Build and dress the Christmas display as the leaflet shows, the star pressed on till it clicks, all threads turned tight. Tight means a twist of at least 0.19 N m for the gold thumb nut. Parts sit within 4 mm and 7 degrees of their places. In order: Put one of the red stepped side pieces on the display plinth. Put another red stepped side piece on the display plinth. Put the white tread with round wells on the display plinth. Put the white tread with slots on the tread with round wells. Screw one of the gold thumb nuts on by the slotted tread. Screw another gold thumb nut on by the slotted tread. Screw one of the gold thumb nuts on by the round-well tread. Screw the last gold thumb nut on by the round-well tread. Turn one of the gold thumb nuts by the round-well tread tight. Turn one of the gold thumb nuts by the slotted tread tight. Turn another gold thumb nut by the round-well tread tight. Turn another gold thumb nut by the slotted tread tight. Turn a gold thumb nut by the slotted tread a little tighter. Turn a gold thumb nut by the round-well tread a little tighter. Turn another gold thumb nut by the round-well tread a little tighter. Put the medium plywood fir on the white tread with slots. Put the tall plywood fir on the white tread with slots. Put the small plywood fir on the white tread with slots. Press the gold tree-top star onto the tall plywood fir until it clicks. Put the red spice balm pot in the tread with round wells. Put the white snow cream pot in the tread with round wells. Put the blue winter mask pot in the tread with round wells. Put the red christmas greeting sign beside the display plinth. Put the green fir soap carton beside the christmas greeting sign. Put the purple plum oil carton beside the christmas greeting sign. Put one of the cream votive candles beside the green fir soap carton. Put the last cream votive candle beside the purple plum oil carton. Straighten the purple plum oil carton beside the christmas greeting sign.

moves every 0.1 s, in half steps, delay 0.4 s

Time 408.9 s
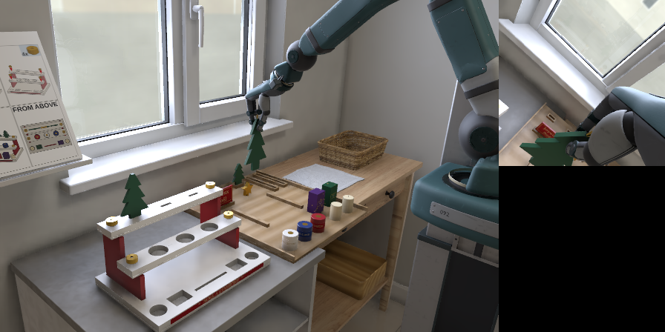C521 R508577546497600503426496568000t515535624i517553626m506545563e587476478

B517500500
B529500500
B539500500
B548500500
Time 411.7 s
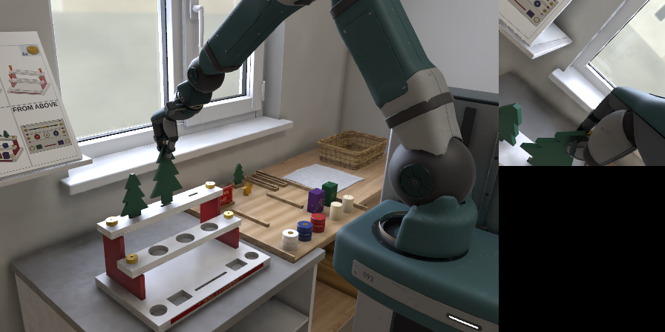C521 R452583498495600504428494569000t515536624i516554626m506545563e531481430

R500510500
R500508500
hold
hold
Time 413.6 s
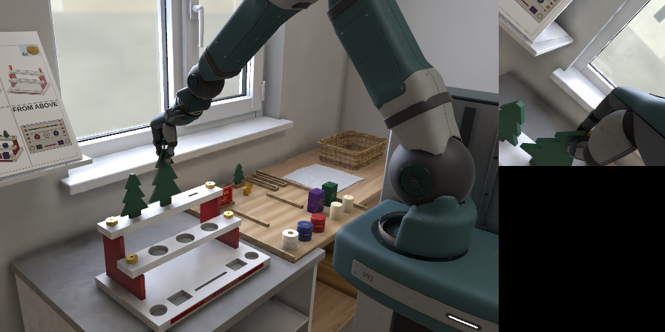C521 R451586498494600505428492569000t515536624i516554626m506545563e530482431

Rt501505499i501495499
Rt500501500i500499500
Rt500498500i500502500
Rt500496499i499504499
Rt500490500i499513499m500500502
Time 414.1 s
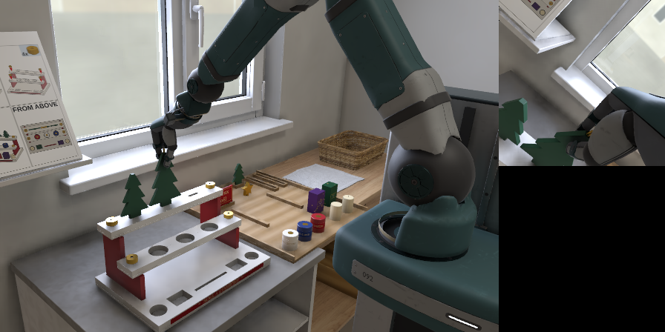C521 R451587498494600504428492569000t515536624i516554626m506545563e529483432

Rt500490500m500499507
Rt500496501i499508500m500499505
Ri500502500m500498505
R500488500m500498504
R500464500
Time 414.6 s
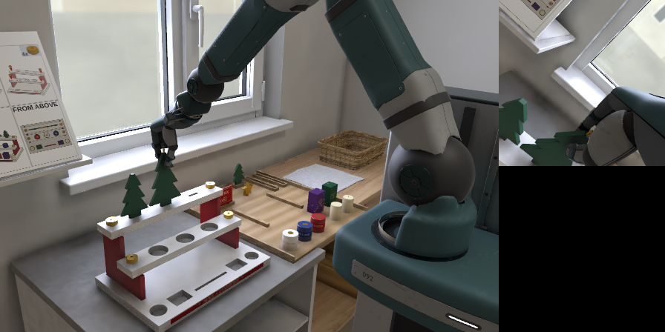C521 R451587498494600504428492569006t515531624i516559625m506545563e529482432

R501448499m500500502
R501444499m500501502
R505446479510496507500
R516448444526492525500
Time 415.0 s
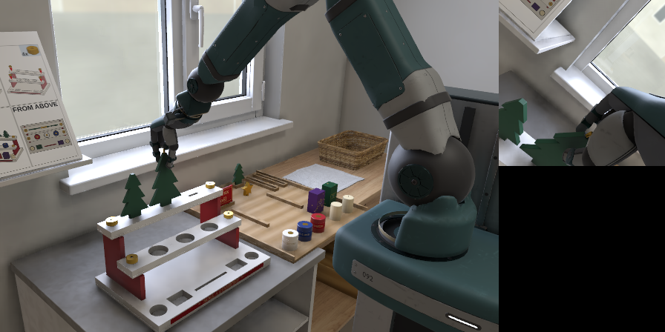C521 R451587498494600504428492569013t515527625i515567625m507542570e529482431

R522460436526492528500m500501501
R514480462514496515500m500501501
Rm500501501
hold
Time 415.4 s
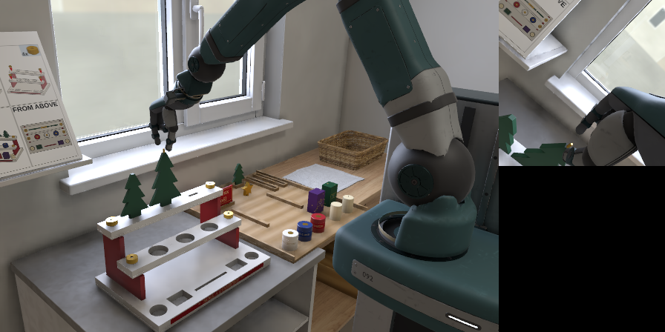C521 R451575496491599507427489567013t515527625i515567625m507542572e535478426

hold
hold
hold
R499500499
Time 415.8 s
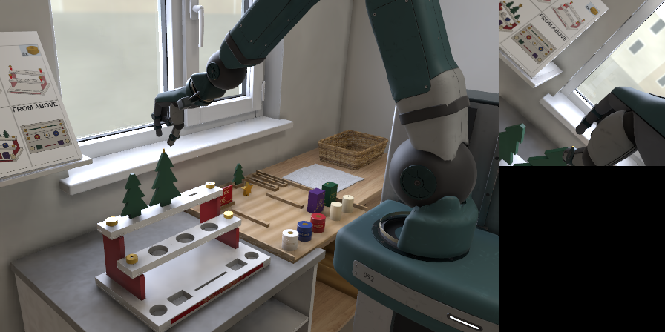C521 R454570489478596519427471562013t515527625i515567625m507543574e541473419

hold
hold
R500500500
hold
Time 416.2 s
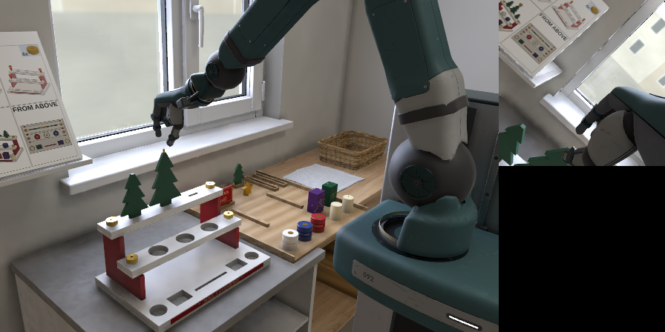C521 R454569488478596519427471562013t515527625i515567625m507543574e541473419

hold
B496500500
B488500500
B480500500
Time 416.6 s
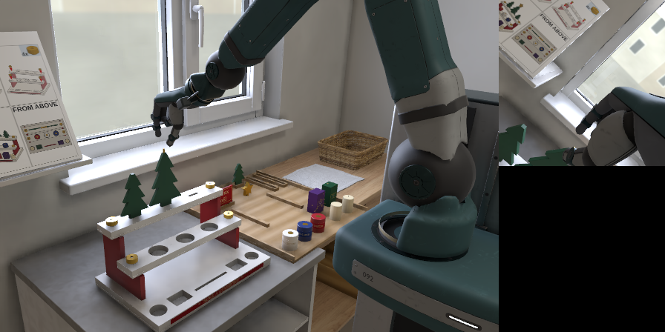C521 R454569488478596519427471562013t515527625i515567625m507543574e542473418

B472500500
B464500500
B457500500
B450500500
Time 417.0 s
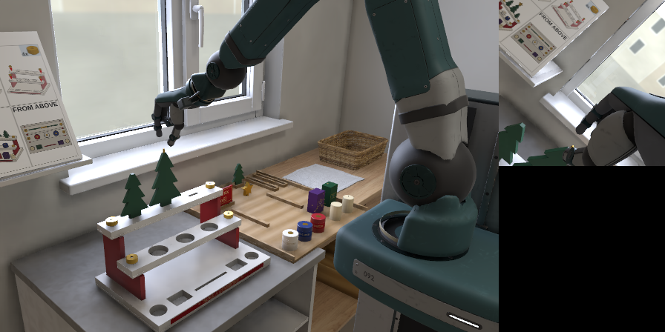C521 R455569489478596519427471562013t515527625i515567625m507543574e543473420

B444500501
B440500501
B436500500
B433500500
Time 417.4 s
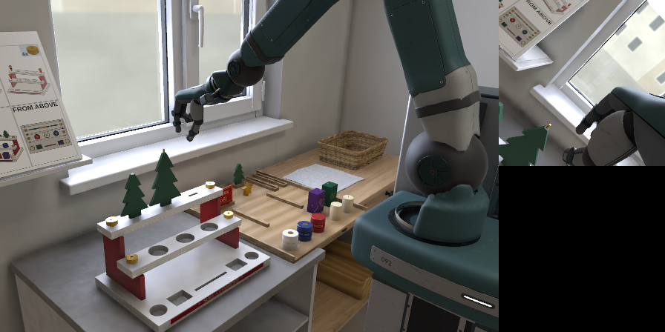C521 R465569501478596519427471562013t515527625i515567625m507543574e553473431

B431500500
B430500500
B430500500
B432500501
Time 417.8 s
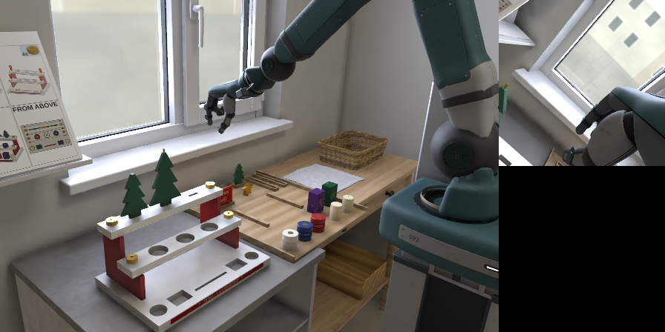C521 R486569522478596519427471562013t515527625i515567625m507543574e576473455

B434500501
B437500500
B442500500
B447500500
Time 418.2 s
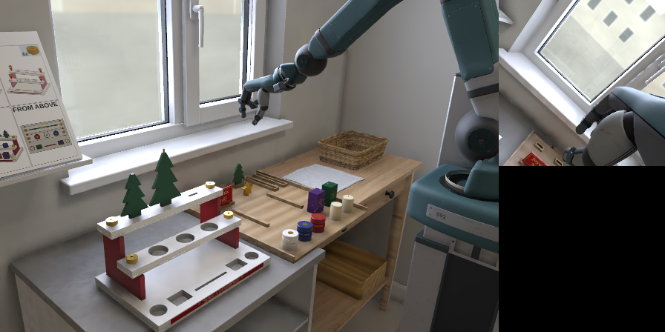C521 R505569542478596519427471562013t515527625i515567625m507543574e592473472

B452500500
B459500500
B467500500
B474500500
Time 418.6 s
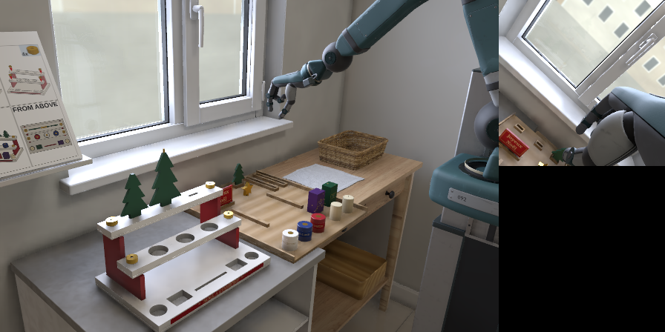C521 R524569562478596518427471562013t515527625i515567625m507543574e611473492

B482500500
B491500500
hold
hold
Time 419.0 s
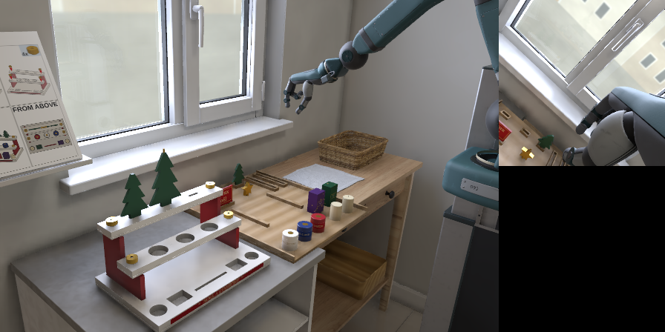C521 R537569576478596518427471562013t515527625i515567625m507543574e626473508

hold
hold
R477536525
R449572548
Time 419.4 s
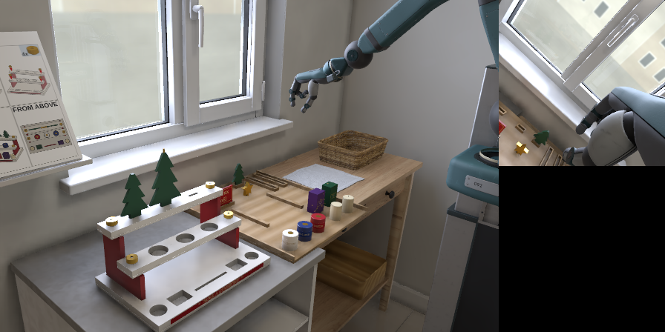C521 R539569579478596519427471562013t515527625i515567625m507543574e627473509

R437588559
R440586559
R444582558501502501500
R443584556
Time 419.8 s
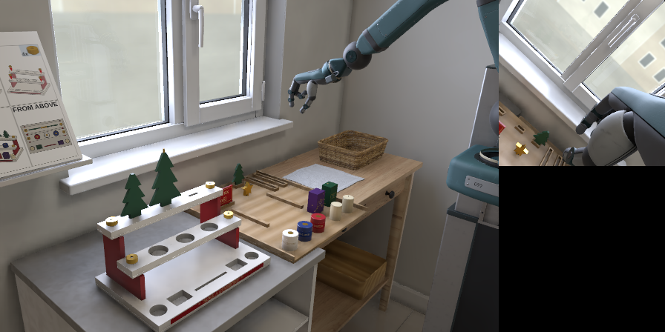C521 R538572580478596519427471562013t515527625i515567625m507543574e624474512

R440586559
R441586560
R443584559
R443582556
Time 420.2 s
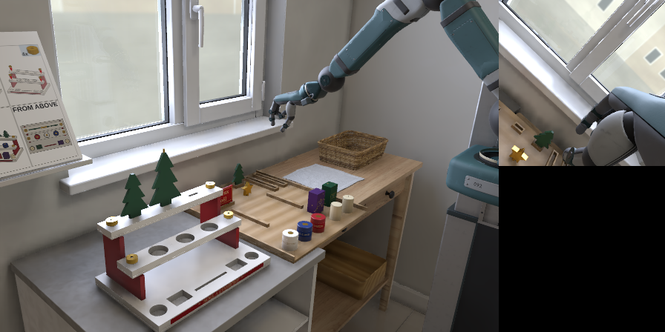C521 R525591593479596518427472562013t515527625i515567625m507543574e608488526

R442584558501502501500
R447578555
R468550533
hold
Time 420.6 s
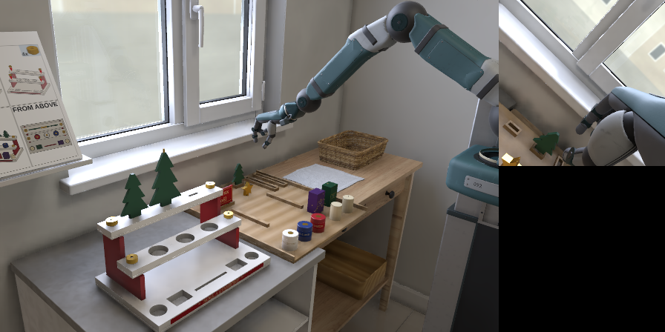C521 R512609606479596519427472563013t515527625i515567625m507543574e596508537

hold
hold
hold
hold
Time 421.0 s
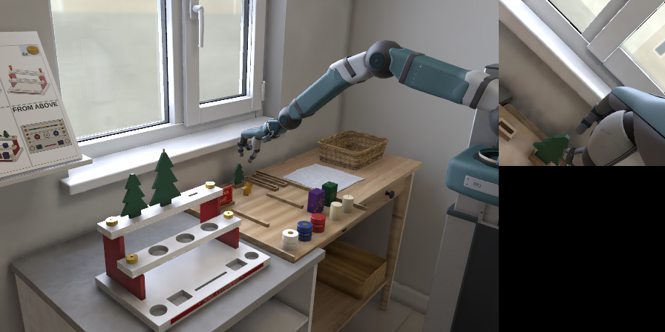C521 R501625616479596519428472563013t515527625i515567625m507543574e589530544

R500500503
R498500504
hold
hold
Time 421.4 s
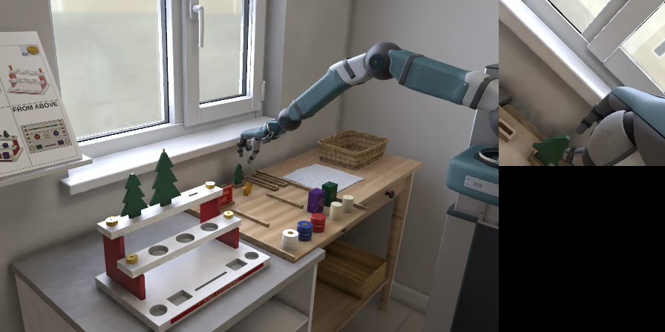C521 R501625616479596519428471563013t515527625i515567625m507543574e589530544

hold
R487512512
R474528525
R475538520499500499500
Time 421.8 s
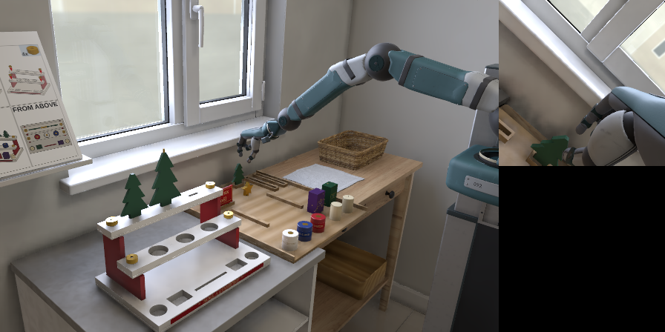C521 R501625617479596519428471563013t515527625i515567625m507543574e589531544

R486538511499500499500
R496538504497500497500
R499538501496500496500
R497530503489500488500
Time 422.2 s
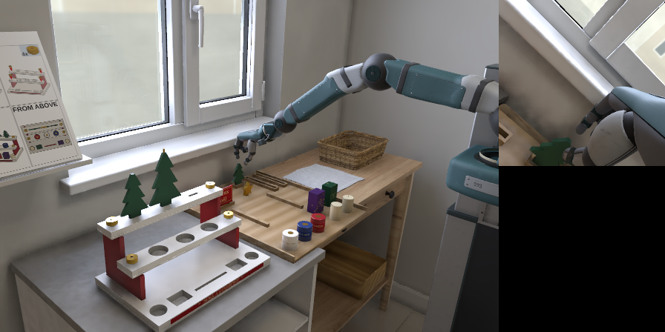C521 R497630620480596518428472563013t515527625i515567625m507543574e587541545

R497518503484500482500
R499506501489500488500
hold
hold
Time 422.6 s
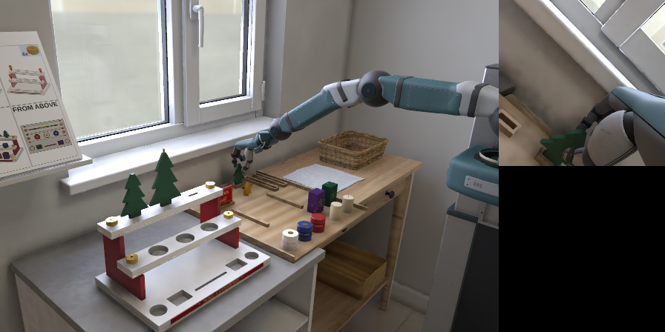C521 R496637621483597515427477564013t515527625i515567625m507543574e587549546

R500500500500500500500t500506500i500496500
hold
Rt500506500i500496500
Rt500505500i500496500
Rt500505500i500496500
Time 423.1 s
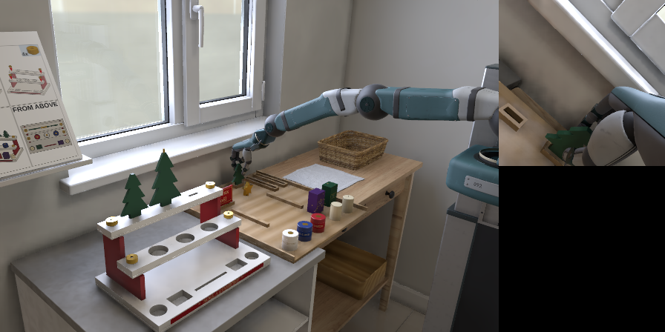C521 R496639621490599509426486566013t515527625i515567625m507543574e587558546

Rt499505500i500495500
Rt500505500i501495500
Rt500505500i501495500
Rt500503499i500498499
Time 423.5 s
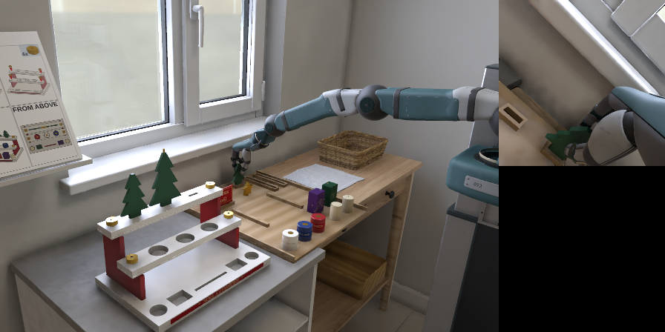C521 R496639621490599509426487566004t515534625i515562625m507543574e587558546

Rt501506498i501494498m500500499
Rt501510496i501491496m500500497
Rt501511496i502490497
Rt501511496i502489496m500500497
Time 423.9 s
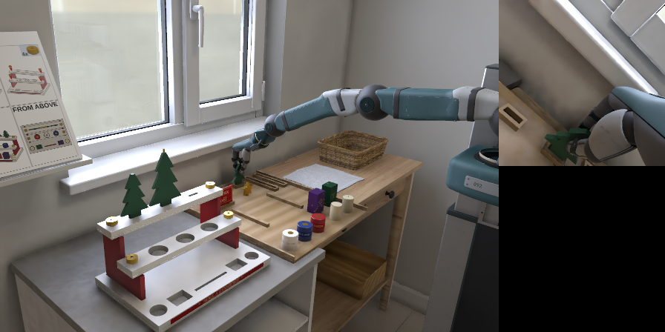C521 R496639621490599509426487566000t515538625i516558626m507544574e587558546

Rm500500497
Rm500500497
Rm500500497
hold
R501494499m500500497
R501476499
R504452496m500500497
R517430486
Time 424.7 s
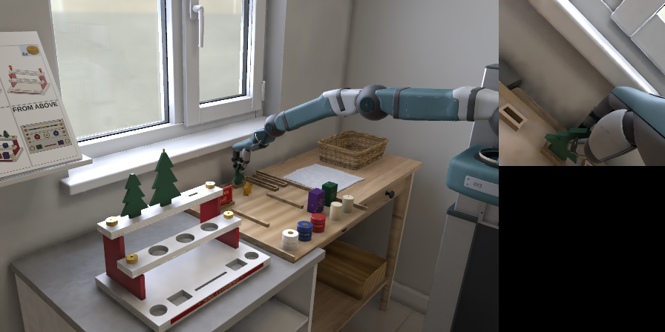C521 R496639621490599509426487566000t515539624i516557625m507544568e587558546

R536418471
R554418455499500499500m500501498
R565424444
R574432439497502497500
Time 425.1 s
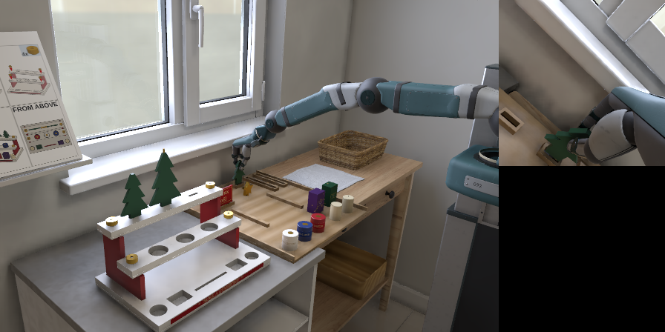C521 R496634621490599509426486566000t515539624i516557625m507544565e587551546

R578438437
R578440437496502496500
R577440436494502497500
R579440435494502497500
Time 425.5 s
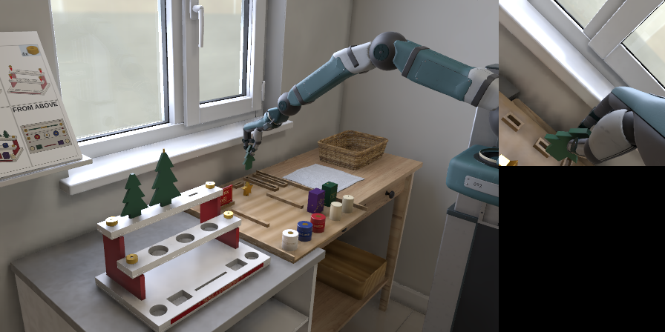C521 R509615610490599509426486566000t515539624i516557625m507545563e594513540

R580440436
R578442437496502496500
R573446440
R545466463
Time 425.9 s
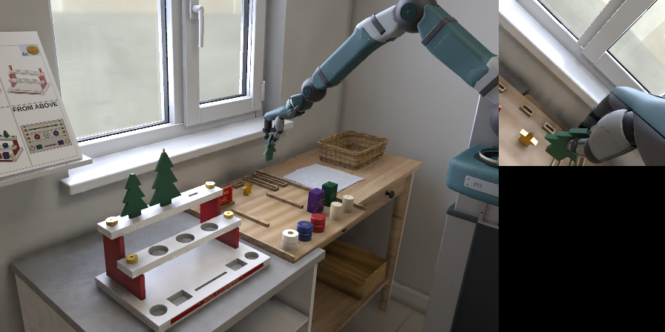C521 R524603598490599508427488567000t515539624i516557625m507545562e602497533

R516488488
hold
hold
hold
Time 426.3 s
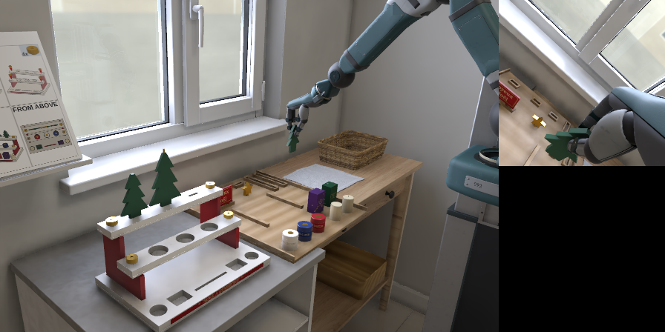C521 R541590584491599506427489568000t515539624i516557625m507545562e616481521

B505500500
B514500500
B524500500
B533500500
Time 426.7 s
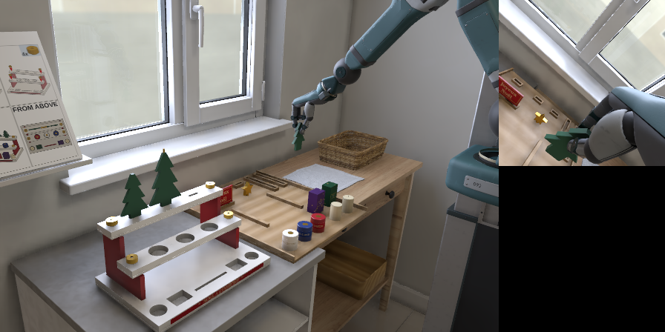C521 R543589583492600506427491568000t515539624i516557625m507545562e618479519

B542500499
B549500499
B556500500
B561500500
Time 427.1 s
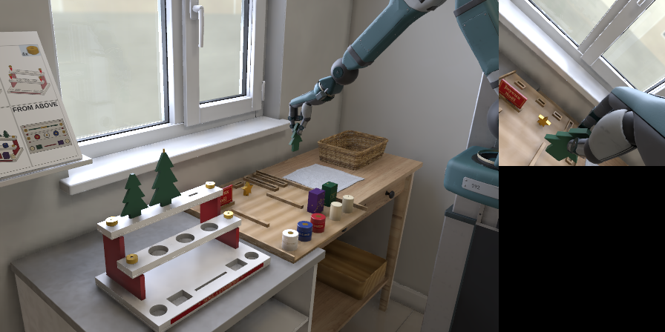C521 R539589579492600505427491568000t515539624i516557625m507545562e614479515

B565500499
B566500499
B568500499
B567500499
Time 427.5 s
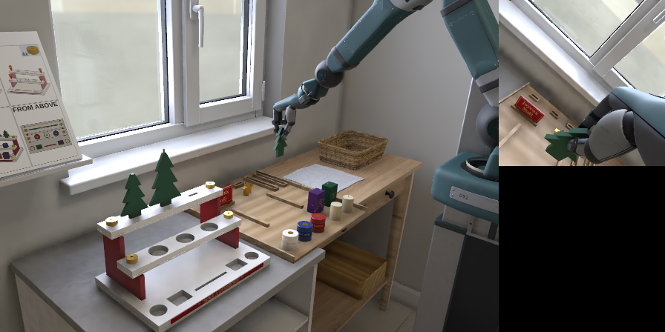C521 R525589564492600505428491568000t515539624i516557625m507545562e600479500

B565500499
B561500500
B556500500
B550500500
